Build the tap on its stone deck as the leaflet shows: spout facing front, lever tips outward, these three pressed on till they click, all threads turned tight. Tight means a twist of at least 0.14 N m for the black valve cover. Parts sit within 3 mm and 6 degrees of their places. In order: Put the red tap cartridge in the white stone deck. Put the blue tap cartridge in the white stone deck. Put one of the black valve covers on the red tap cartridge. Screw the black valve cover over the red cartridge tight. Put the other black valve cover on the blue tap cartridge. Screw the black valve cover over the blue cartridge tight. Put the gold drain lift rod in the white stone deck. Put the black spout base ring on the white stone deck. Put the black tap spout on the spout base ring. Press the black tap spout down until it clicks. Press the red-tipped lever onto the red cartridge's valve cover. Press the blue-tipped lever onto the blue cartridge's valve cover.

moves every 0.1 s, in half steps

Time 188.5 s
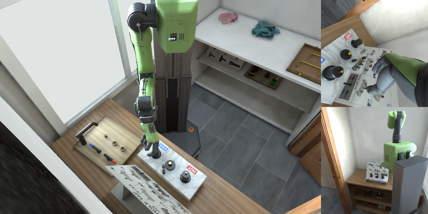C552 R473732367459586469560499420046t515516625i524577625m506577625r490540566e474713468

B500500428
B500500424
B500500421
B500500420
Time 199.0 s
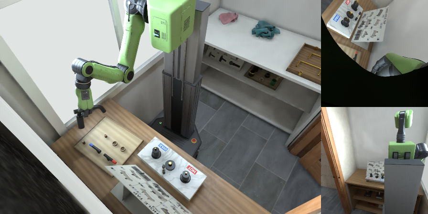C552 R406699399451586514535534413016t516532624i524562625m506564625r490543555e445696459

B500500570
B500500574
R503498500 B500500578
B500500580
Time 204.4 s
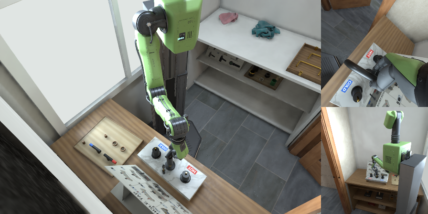C552 R508735365454584530560554441016t515532624i523562625m506564625r490543555e489703426

R504514498504504500500
R502516498
R504518500500502500500
R504522504
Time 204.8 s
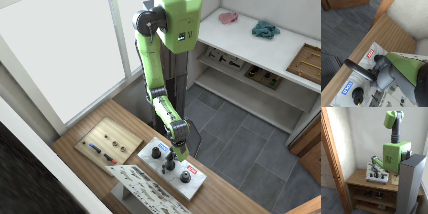C552 R509739364454583532559555441016t515532624i523562625m506564625r490543555e490703426

R506520502500502498500
R506514502
R504508500
hold
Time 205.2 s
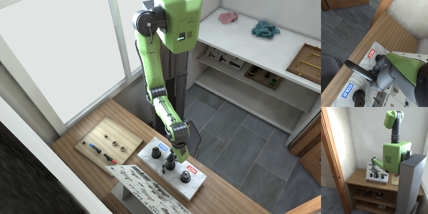C552 R509743365455583533558555440016t515532624i523562625m506563625r490543555e490704427

hold
hold
R502500502500502500500t500511497i500494498m500494498
Rt500501500i500500501m500499500
Rt500499500i500502500m500502500
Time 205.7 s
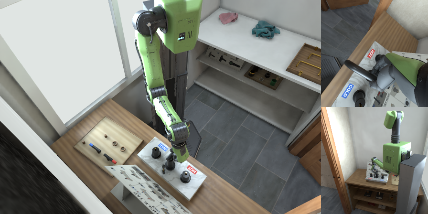C552 R509743365455583533558555440018t515531624i523563625m506564625r490543555e490704427

Rt500498500i499503500m500503500
Rt499497499i500503499m500504499
Rt500492500i500507500m500506500r500499503
Rr500498506
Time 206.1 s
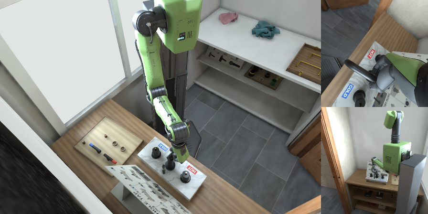C552 R509743365456583533558555440025t515528624i523567625m506568624r490543555e490704427

Rr500498508
Ri501501500
Rm500501500r500500504
R498498498500494500500
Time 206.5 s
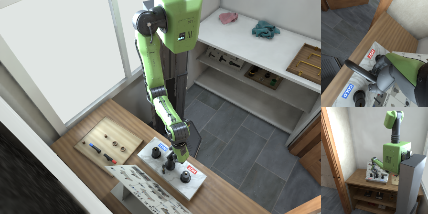C552 R509743365456583533558555440035t515522624i524572625m506572625r490541564e490704427

R496498494500488502500r500500502
R494498490500482502500
R494498488500480502500
R494498492500486502500
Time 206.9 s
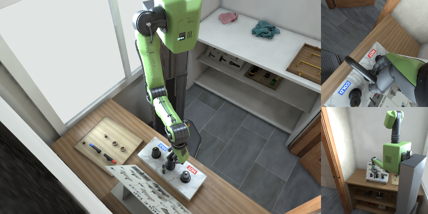C552 R508743363451582528564556447036t515522624i524572625m506572625r490541566e490703426

hold
R500500500500498500500
Rt500504500i500497500m500497500
Rt500505500i500496500m500496500
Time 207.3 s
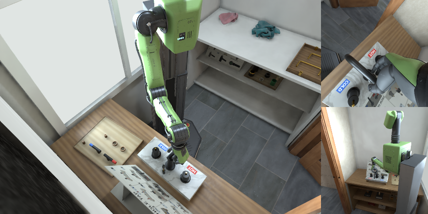C552 R508743362449582526565556449036t515522624i524572625m506572625r490541566e490703425

Ri500496500m500496500
Rt500504500i500496500m500496500
Rt500503500i500496500m500496500
Rt500504500i500496500m500496500
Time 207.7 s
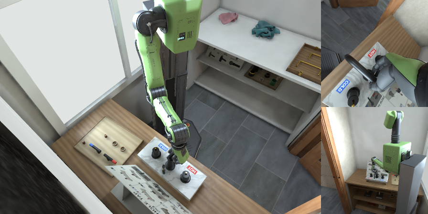C552 R508743362449582526565556449023t515528624i524565625m506566625r490541566e490703425

Rt500504500i500496500m500496500
Rt500499500i500501500m500496500
Ri500501500m500496500
Rt500501500i500499500m500501500
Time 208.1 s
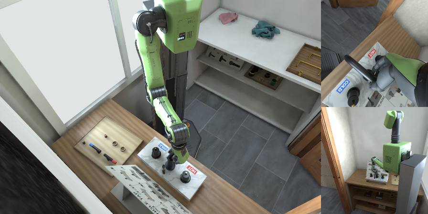C552 R508743362449582526565556449021t515528624i524565625m506562625r490541566e490703425

Rt501511498i499494499m500497499r500500499
Rt502521494i499490497m500493496r500500497
Rt502526491i498487496m499489495
Rm499488495r500500497
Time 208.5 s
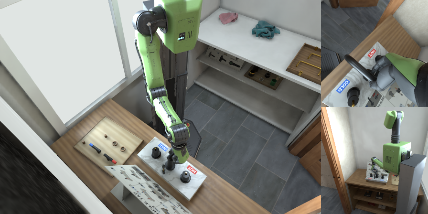C552 R508743362449582526565556449017t515531624i524563625m506562625r490541564e490703425

Ri498487496r500500497
hold
Rr500501497
hold
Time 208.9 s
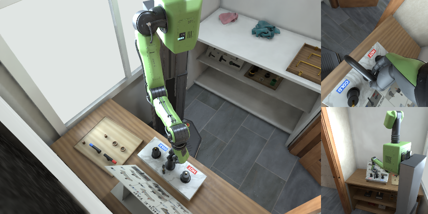C552 R508743362450582526565556449017t515531624i524562625m506562625r490541560e490703425

Rr500501497
R498502500
hold
Rr500501498
hold
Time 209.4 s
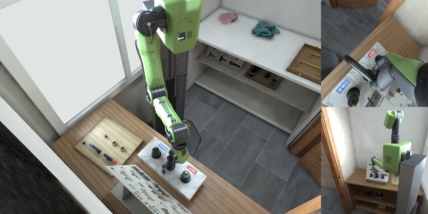C552 R508743362449582526565556449017t515531624i524562625m506562625r490543556e490703425

hold
R494502494504502502500t505538481i497481492m499481490
R490504490508504504500t508550468i496474487m499475485r500500501
R490508492506502504500t508550468i496473487m498474485
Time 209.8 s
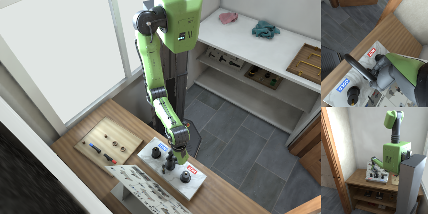C552 R507743361449581529563559450016t514531624i523561625m506562625r490543556e490702423

R492514496504500502500t509551467i496473487m498473484
R492520502504500502500r500500499
R490526504t509552466
R490532504
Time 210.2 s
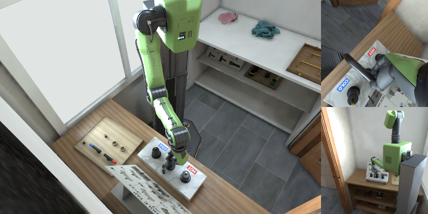C552 R507743361448580530563559450016t516529625i524559624m507560624r490543556e490701422

R488536504
R486538506m498476486
R486540508
hold
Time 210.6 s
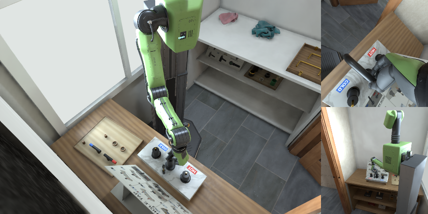C552 R508744361448580529563559450016t514526625i523556623m506557623r490543555e490701422

R484538506
hold
Rt509558465i496480490m499479489
Rt508556468i496481491m499481490
R482528506502498500500t507551475i497485494m499484493
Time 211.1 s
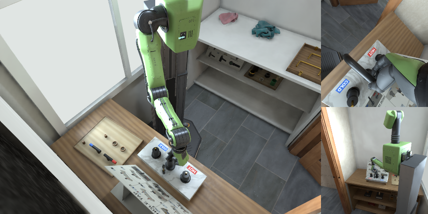C552 R507745361448580529563559450016t515525625i524555623m506557622r490543555e490701422

R484520506504494500500t505545480i497488495m499487495
R488512508504490500500t503541483i497490496m497489496
R490504506504488500500t501538485i497490496m496490496
R490498504502490500500t502535487i497490496m498490496
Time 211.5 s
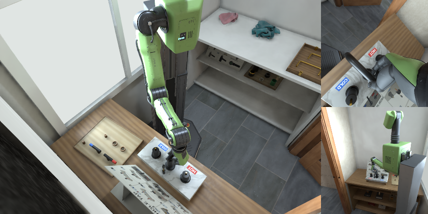C552 R507744361446580527566560454017t517528625i524559625m506559624r490543555e490701423

R492494502502492500500t502531488
Rt501528490i498486495
Rt500526491m499486494
R494498502t500525491
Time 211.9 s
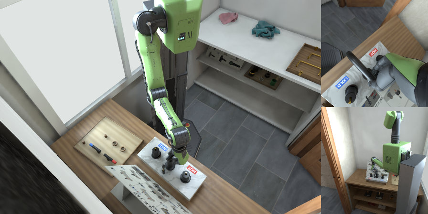C552 R507743361446580525568560457017t518530624i523562625m507561625r490543555e491701423

Rt499524491
Rt499519494i499488496m499490495
Rt500506499i500496499m500496499
Rt500499500i500501500m500501500
Rt500498500i500502500m500502500
Rt500497500i499503500m500504500
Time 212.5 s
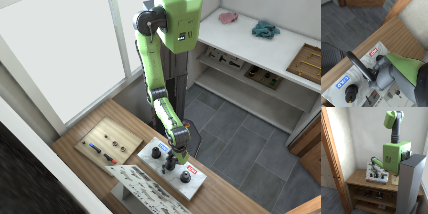C552 R507743361445580525567560457020t517529625i523564626m506562625r490543555e490701423

R496500500500498500500t500496500i499503500m500504500
Rt499492499i500508499m500510500r500498505
Rt498494499i501508499m500507500r500499505
Ri501504500r500500506
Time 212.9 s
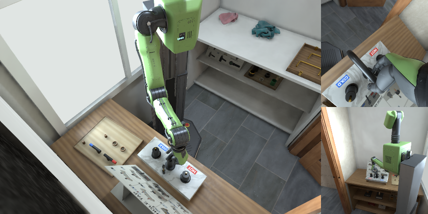C552 R506743361445580525568560457033t517523624i522571625m506570625r490541558e490701423

Rr500499505
R500498500t499500500r500499505
R500486500i500499500
R500474500
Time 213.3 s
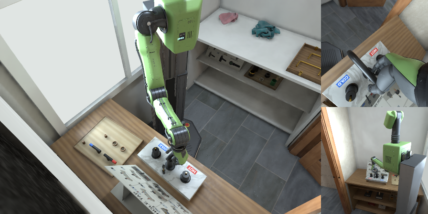C552 R506741361445580525568560457037t515521624i523573625m506572625r490541565e490701423

R496464502498502500500t500506499i500497499m500497499
R492456502492506500500t500502500i501498500m500499500
R482444504482514498500t501506499i500497499m500497499
R468432508470524496500t500498501i500501501m500501501
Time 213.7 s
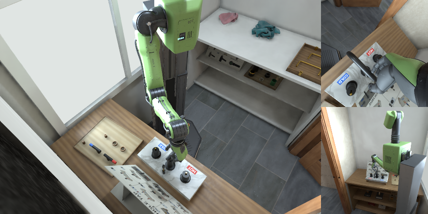C552 R504732361447582522566556449031t515524624i524570625m506570624r490541566e488702423

R446428514462536496500t500507499i500497500m500497500r500500499
R426434518460546496500t500498501i500501501m500501501r501500500
R408454518464552500500
R396476518468556502500
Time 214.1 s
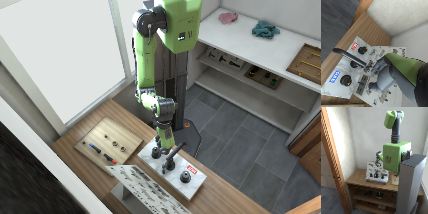C552 R490718364455588513545535418031t515525624i524570626m506570625r490541565e472706430

R392490520468554502500
R392492522468548504500
R392494522472542506500
R394498522474538508500
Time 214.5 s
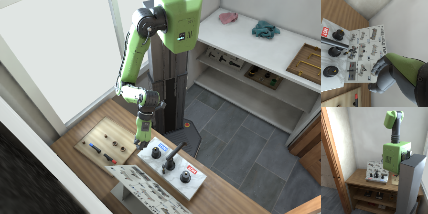C552 R466716369456590508510514401033t515523624i523571626m506571625r491541566e445702440

R394502522476534510500
R394504520478530510500
R396506520482528510500
R398512520484526510500
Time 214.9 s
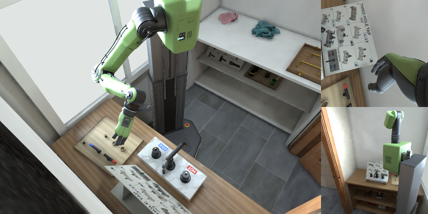C552 R443717373451587504486497401033t515523624i523571626m506571625r491541566e418685448

R406530518488522508500
R416550516492520502500
R432572512494520492500
R450588508494522482500
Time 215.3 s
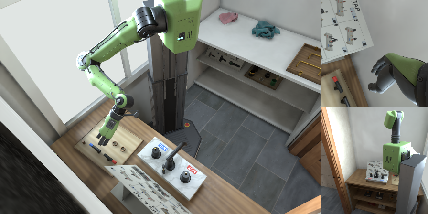C552 R424728377451587506470490405033t515523624i523571626m506571625r491541566e407670452

R466598506496522476500
R476602504496520476500
R482602504494520474500
R484602504494520476500
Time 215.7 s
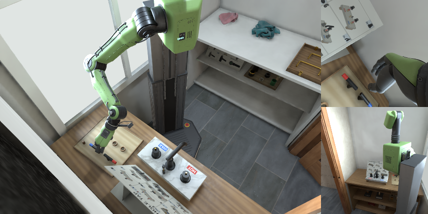C552 R419751378470595509454494412033t515523624i523571626m506571625r491541566e413680458

R484594502494518478500
R486584502494516482500
R488560502496512486500
R492534500496508492500
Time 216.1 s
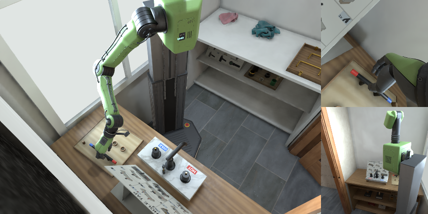C552 R416768379484598509443498418033t515523625i523571626m506571625r491541566e420689459

R498514500
R500502500
hold
hold
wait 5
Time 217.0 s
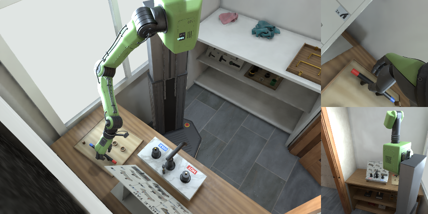C552 R416771378486599508441498419033t515523625i523571626m506571625r491541566e421690459

R502506498500500500500
R502514498502500498500
R502524498502498498500
R502532498502496498500
